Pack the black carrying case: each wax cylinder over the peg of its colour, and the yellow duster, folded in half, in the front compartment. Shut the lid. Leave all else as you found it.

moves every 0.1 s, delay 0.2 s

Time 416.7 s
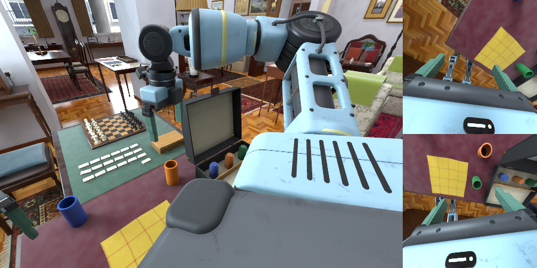C532 R476563355499600500545500589110e553510352 L424575275500600499545500589110e406526200 E436533

hold
B500499498
B500496493
B500491486
B500486479
B500482472
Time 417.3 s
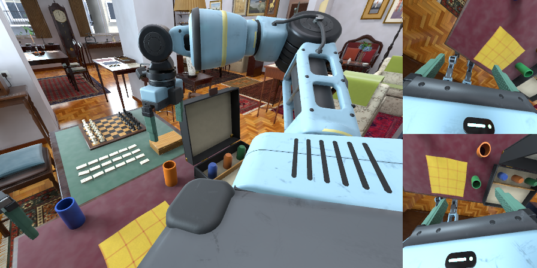C532 R476563355499600500545500589110e552510352 L424575275500600499545500589110e406526199 E437533

B500479466
B500475460
B500472455
B499469450
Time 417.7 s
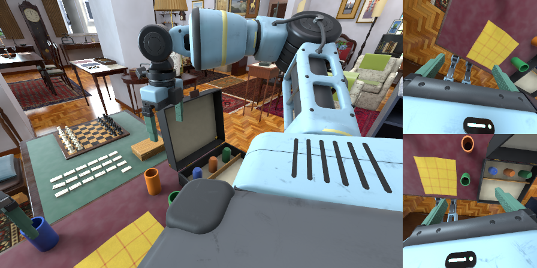C532 R476563355499600500545500589110e554510352 L424575275500600499545500589110e406526200 E437533

B499466447
B499464444
B499463441
B499463440
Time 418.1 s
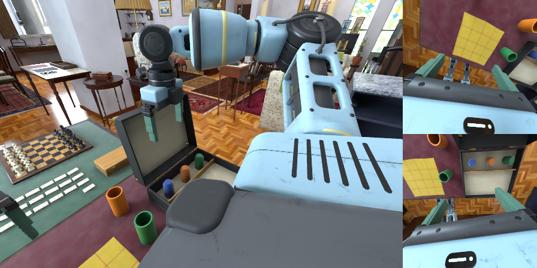C532 R476563355499600500545500589110e553510352 L424575275500600499545501589110e406526200 E437533

B499462439
B499462439
B499463441
B499465443
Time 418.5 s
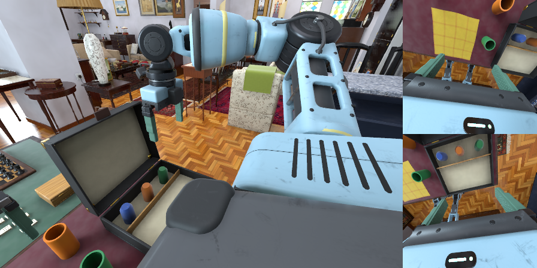C532 R476563355499600500545501589110e550510351 L424575275500600499545501589110e405526196 E436533

B499466446
B499468449
B499471453
B499474458
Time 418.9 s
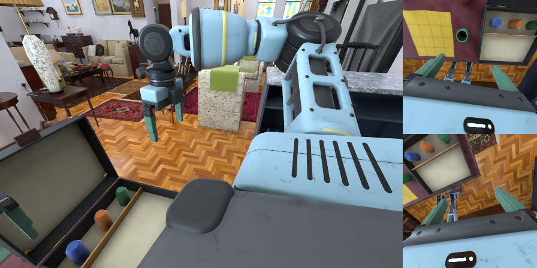C532 R476563355499600500545501589110e553510352 L424575275500600499545501589110e406526200 E436533

B500478464
B500482471
B500486477
B500489484
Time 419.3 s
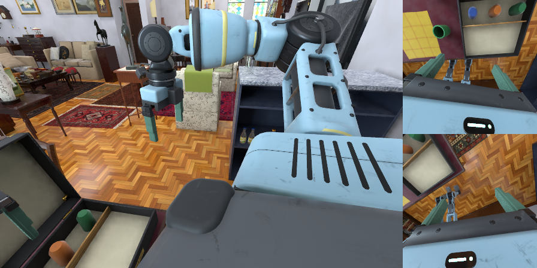C532 R476563355499600500545501589110e552510351 L424575275500600499545501589110e405526198 E436533

B500494490
hold
hold
hold
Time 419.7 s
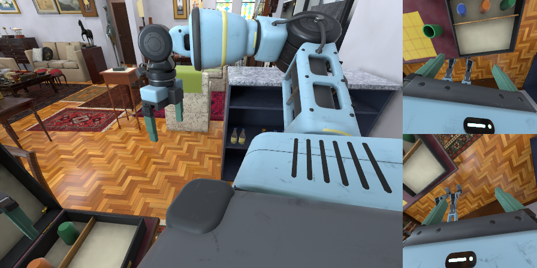C532 R476563355499600500545501589110e553510351 L424575274500600499545501589110e405526200 E436533

hold
hold
hold
hold
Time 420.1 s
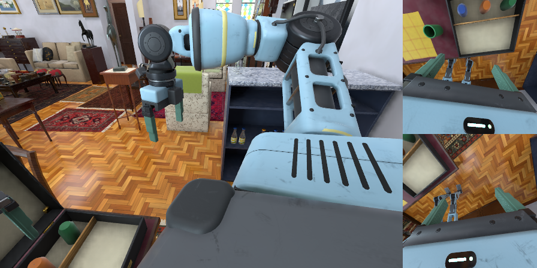C532 R476563355499600500545500589110e553510352 L424575275500600499545501589110e405526200 E436533

hold
R500503500 L500503500e498507501
R499511501500500499500e497509502 L500512501500500499500e493524504
R499520501499500499500e496519503 L499521501499500499500e489541507
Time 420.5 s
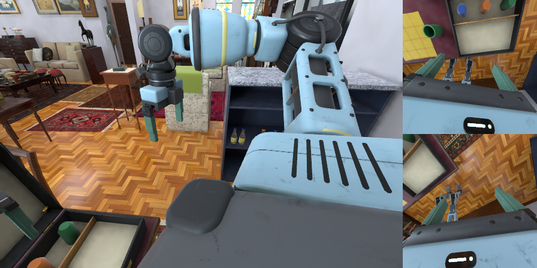C532 R476563355499600500545500589110e553510352 L424575275500600499545501589110e405527200 E436533

R499525500499500499500e498526503 L499525500499500499500e488547508
R500521500e501528503 L500521500e490543507
R501515499501500501500e502526502 L501515499501500501500e493536506
R501506499e503516500 L501506499501500502500e496523505
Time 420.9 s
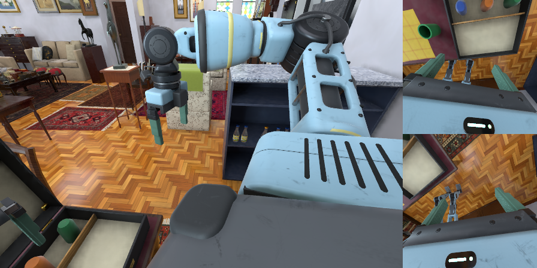C532 R482563352500600499545501589110e558509350 L429575272502600499545500589110e407534200 E437533

R501500500500500501500e503505499 L501499499e499510504
R500498500 L500498500
R500501500500500500500
R500502500
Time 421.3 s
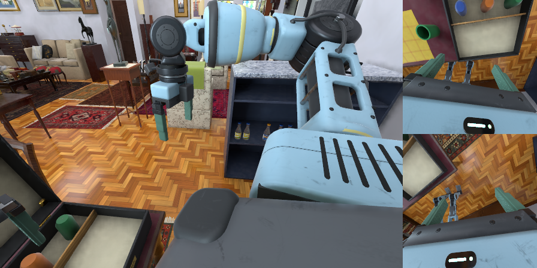C532 R483560352499600500545501589110e560510349 L431572271500600500545500589110e407538201 E436533

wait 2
R501500501
R503501502500502500500
R505501504500503501500
R506502506500504501500
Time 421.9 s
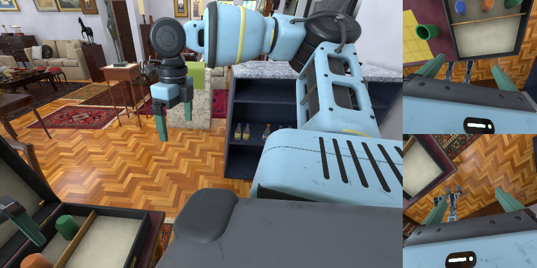C532 R484561352499600500546501589110e561510350 L431572271500600499545500589110e407538201 E436533

R508503507500505501500e509506500
R510503507499506501500e511508500
R511504508499507502500e512512501
R511506509499507502500e513514501
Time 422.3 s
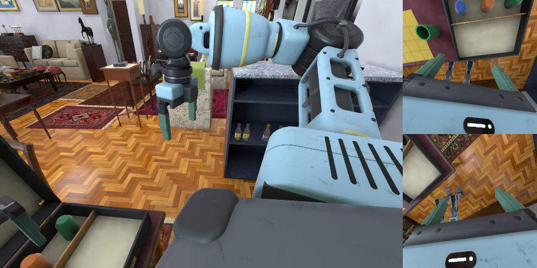C532 R487562355497600499552502585110e565514350 L431572271500600499545500589110e407538201 E436533

R512508508499508501500e513516502
R511509507498508501500e513517502
R510510506498508502500e512521503
R508512505498508502500e509524504
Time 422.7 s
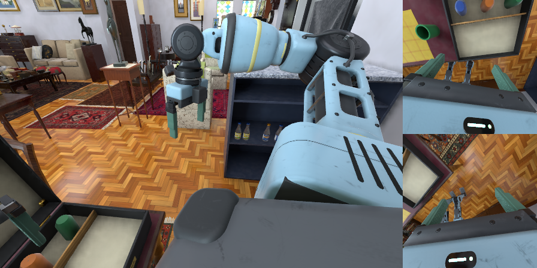C532 R492565358494600498562505579110e571521351 L431572271500600499545500589110e407538201 E436533

R506514504497508502500e507524504
R503515502497507501500e504525505
R500515500497506501500e503525505
R497515498497505501500e499526506
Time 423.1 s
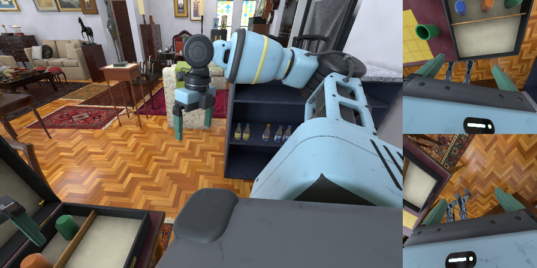C532 R494569360491599495569510571110e574531353 L431572271500600499545500589110e407538201 E436533

R494514496498504501500e494527507
R490514495498503501500e491527508
R487513493498502501500e488523507
R484510491499502501500e484521508
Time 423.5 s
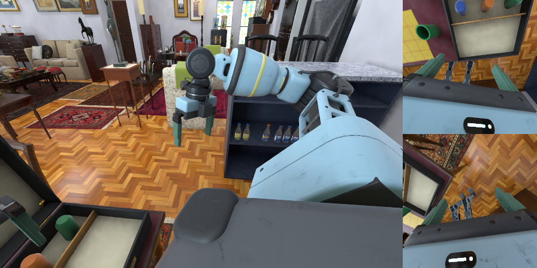C532 R493576359489599492574514566110e572543355 L431572271500600499545500589110e407538201 E436533

R483509490e481519508 Le499499500
R481506490501500500500e479515508
R478504488502499500500e475512508
R478502488503499500500e475509507
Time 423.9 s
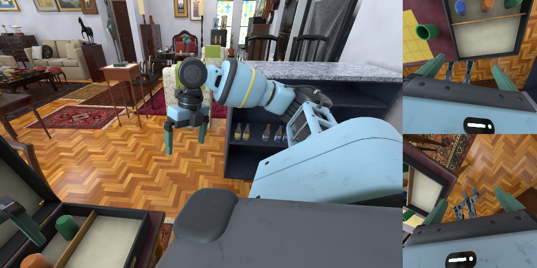C532 R485580355488599491575515564110e565550358 L431572271500600499545500589110e407538201 E437533

R480500489504499500500e476507506
R481498489505499500500e476502505
R481496489505498500500e476499504
R482495490505498500500e479497504
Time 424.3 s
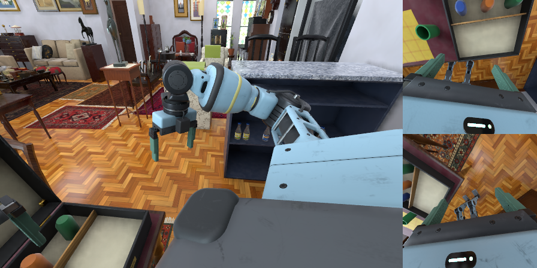C532 R476580350488599496574511566110e554553361 L431572271500600499545500589110e407537201 E437533

R484496491505499500500e481497503
R486495493506499500500e481495502
R488493493505499500500e483492501
R490495494505499500500e486494501 L500501500
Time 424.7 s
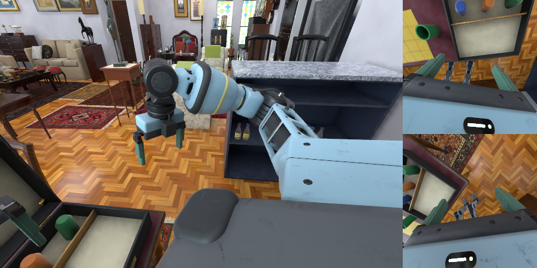C532 R469578346488599504573506568110e545552362 L431572271500600499545500589110e407537201 E436533

R491495495505499500500e489494501
R493495496504500500500e489494500
R495495497
R496498498502500500500
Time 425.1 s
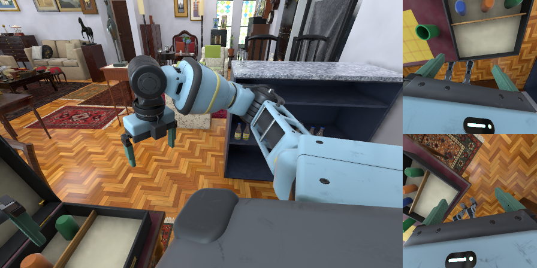C532 R465576344488599510572501569110e539549363 L431572271500600499545500589110e407537201 E436533

hold
R499499500
hold
hold
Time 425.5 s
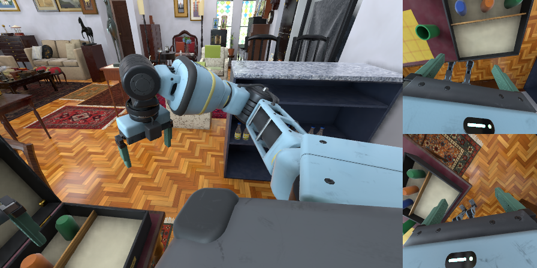C532 R464576343488599513572500569110e537549363 L431573271500600499545500589110e407538201 E436533

L500501499500500500474
L497504493502503502500e496497490
L494508486504507503500e492495479
L491511477506511504500e488501468
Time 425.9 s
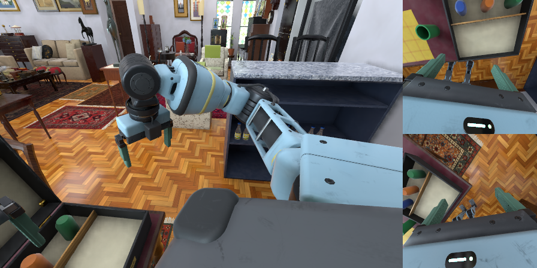C532 R464575343488599513572500569110e537549363 L431573271500600500545500589093e406537199 E436533

L489515472507514505500e486510460
L487517470507516506500
L487516470507516506500
L488516470508515506500
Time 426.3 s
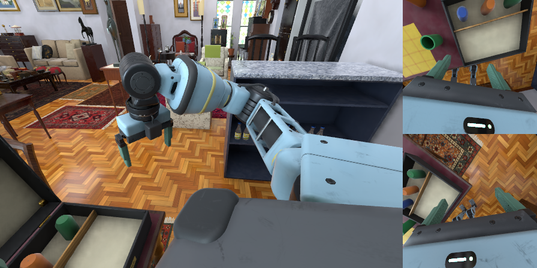C532 R464575343488598513572500569110e537549363 L427578261494599510561496579084e401540183 E436533

L488516470508515506500
L488517470507516506500
L488517470507516506500
L488516469508515505500
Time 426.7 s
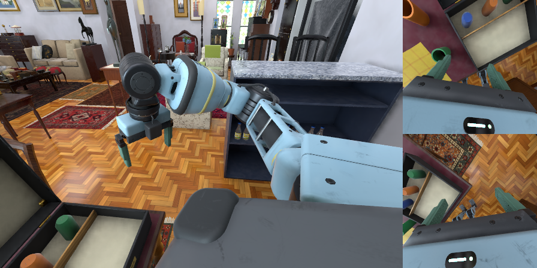C532 R464575343488599513572500569110e537549363 L421585248489597524578494562084e399547162 E436533

L489516469508515505500
L489516470508515506500
L489516470507515506500
L489515471507515506500
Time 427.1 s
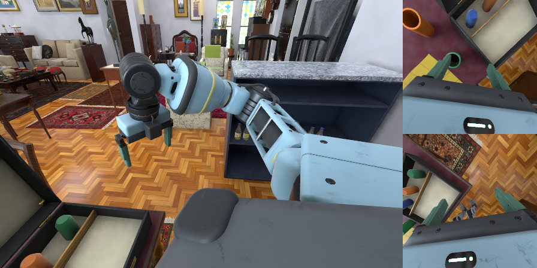C532 R464575343488599513572500569110e537549363 L416592234489592538591494542084e404555137 E436533

L490514473507514506500
L492511478506511504500
L494508484504508503500
L497504492
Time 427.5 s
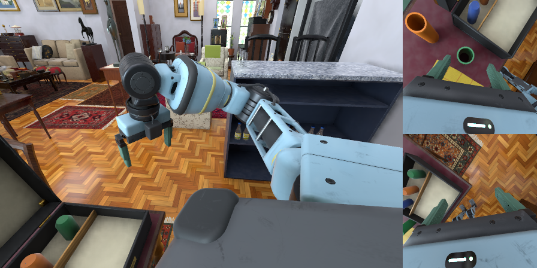C532 R464575343488599513572500569110e537549363 L412599222490586550598499521084e416557116 E436533

hold
L500500500500501500500
hold
L500500500
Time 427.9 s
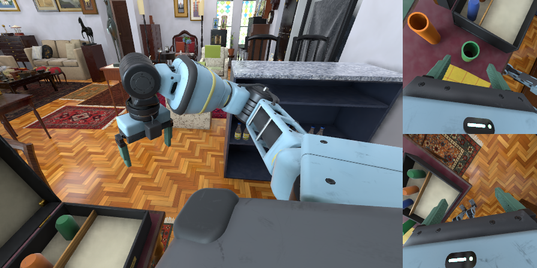C532 R464575343488599513572500569110e537549363 L411600219492585553599500515084e418557113 E436533

E502500
E515503
E539507
E571512
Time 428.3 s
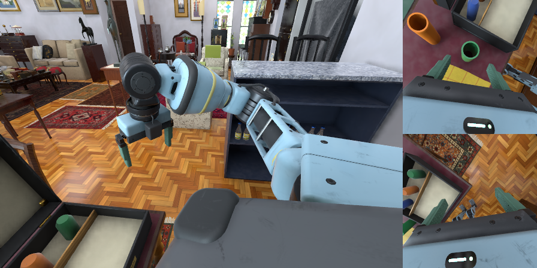C533 R466575344489599513573500568110e539549362 L411600220493585553599500514084e417557114 E437533

E603517
E629522
E647525
E655527
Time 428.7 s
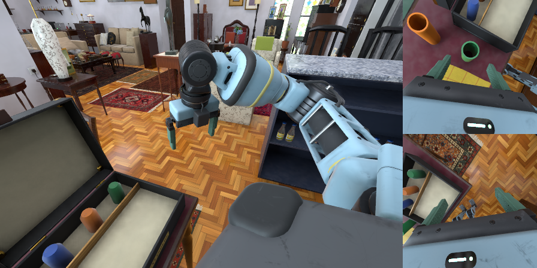C536 R511573349494599516593500536110e586547339 L414599254513585552597500476084e380555154 E459536

E653526
E640524
E618520
E588515
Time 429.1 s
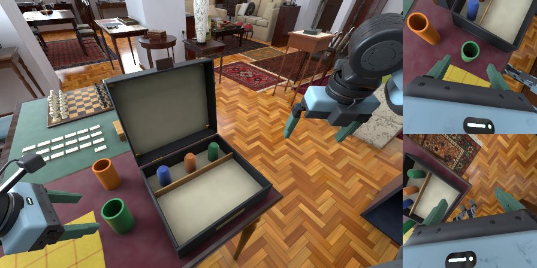C543 R582571318505599516596500471110e635545264 L448596302542585533562500422084e359553243 E497543

E554509
hold
hold
hold
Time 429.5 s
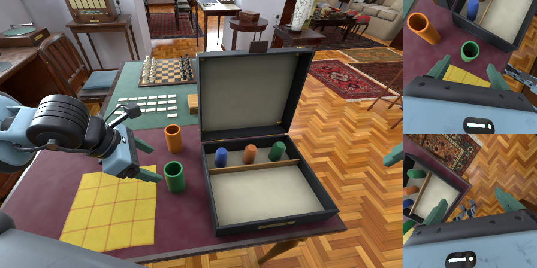C546 R605570289510599514582500443110e639544221 L472595315550585519535500406084e370552286 E515546

hold
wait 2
L506509502
L512517504e510506511
L516523506e514509514
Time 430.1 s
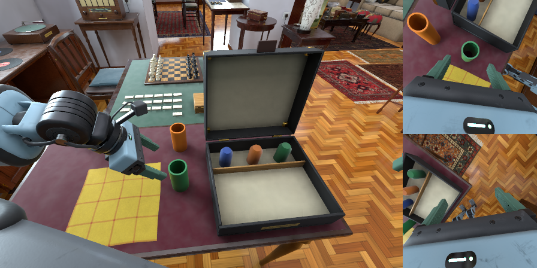C546 R605570288510599514582500443110e639544221 L473595315550585519535500406084e371553288 E515546

L518525508e516512515
L519527507
L518526506
L515522505
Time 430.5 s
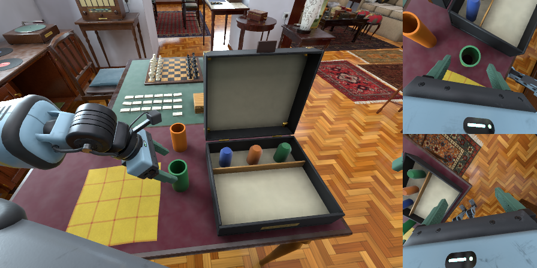C546 R605570289510599514582500443110e639544221 L480606318550585518535500406084e378558294 E515546

L511517505
L506509503
hold
hold
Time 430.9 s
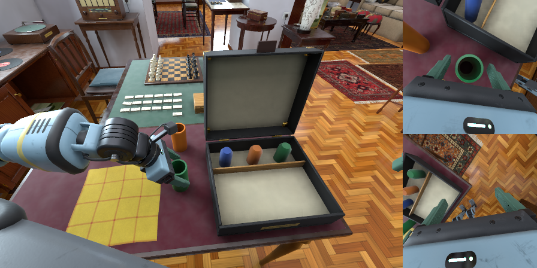C546 R605570288510599514582500443110e639544221 L486615320550585519535500406084e383563297 E515546

L499500500500500500465
hold
L500500500
hold
